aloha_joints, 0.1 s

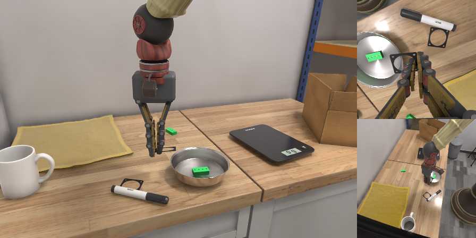R joints -32 38 27 71 -1 44 50, 611 360 89, 0 -1 -100, 29 96 -1, 3. Torso joints 341. Camera 54 485 390, 88 -28 -37, -30 -95 2
[-0.558, 0.663, 0.463, 1.239, -0.012, 0.774, 0.866, 0.02, 0.341]

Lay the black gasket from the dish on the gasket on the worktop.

[-0.613, 0.740, 0.428, 1.152, -0.008, 0.812, 1.014, 0.00, 0.341]
